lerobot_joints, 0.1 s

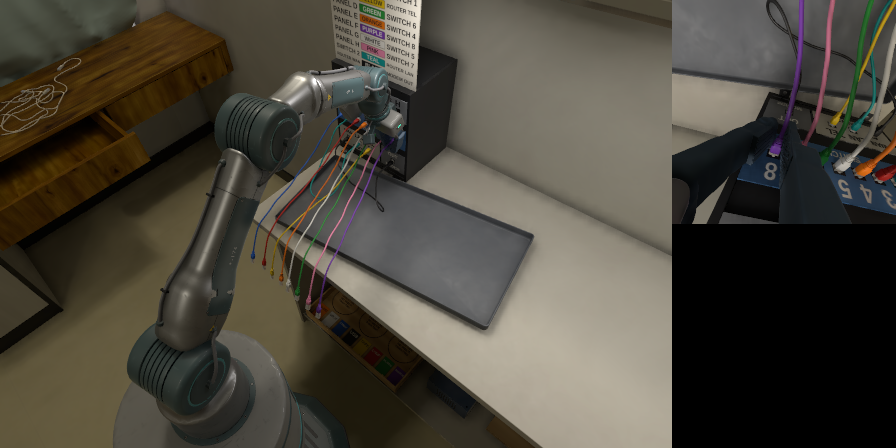R joints -14 45 70 -6 45 17, 769 164 898, 34 1 -94, -1 100 0, 10. Torso joints 73. Base. Camera 61 -424 1681, 40 50 -77, 70 -71 -9
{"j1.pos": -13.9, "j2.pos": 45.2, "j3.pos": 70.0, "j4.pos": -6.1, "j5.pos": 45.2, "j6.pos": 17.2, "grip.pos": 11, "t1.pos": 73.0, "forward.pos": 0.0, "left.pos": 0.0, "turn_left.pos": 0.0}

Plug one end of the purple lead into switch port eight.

{"j1.pos": -13.7, "j2.pos": 46.2, "j3.pos": 68.0, "j4.pos": -5.9, "j5.pos": 45.9, "j6.pos": 16.7, "grip.pos": 0, "t1.pos": 73.0, "forward.pos": 0.1, "left.pos": 0.0, "turn_left.pos": 0.0}
